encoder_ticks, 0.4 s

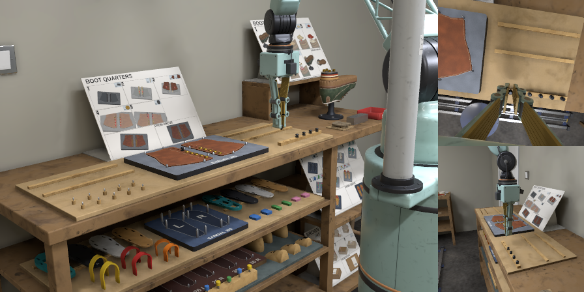R joints 26 39 111 0 30 -25, 680 -314 92, 0 0 -100, -1 -100 0, 11. Torso joints 161. Camera -433 1061 477, 69 -67 -26, -70 -71 -2
2341,2495,3306,2047,2390,1759,11,161

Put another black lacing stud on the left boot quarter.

2251,2488,3287,2052,2418,1845,7,161
